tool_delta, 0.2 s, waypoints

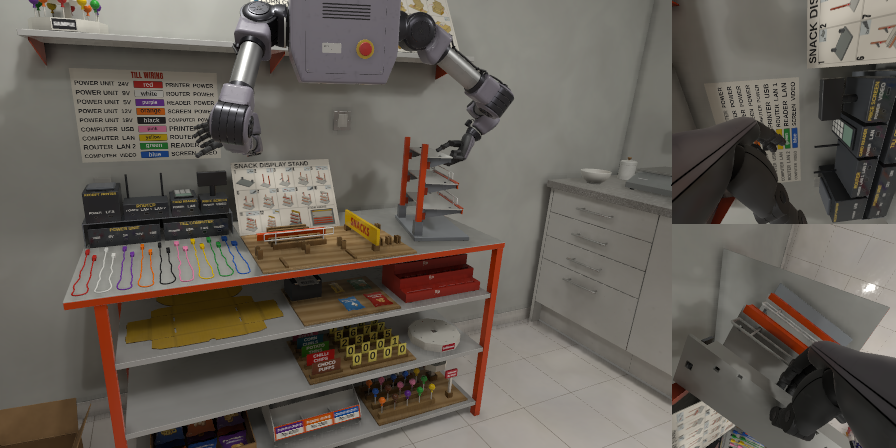R 421 239 1764, -98 18 -7, 18 98 5, 18, tips 15 30 124, 22 63 126, 5 63 126, -12 43 55, -28 40 51. L -452 201 1485, -86 51 -6, 19 21 -96, 96, tips 15 12 123, 26 -105 124, 5 -106 125, -16 -106 122, -40 -102 103. Base. Camera 555, 1 29 96, 100 -2 0

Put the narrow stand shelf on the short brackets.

R500499500500500500501t500499500i500500499m500500499r500500500l500500500 L500500500 B500500500
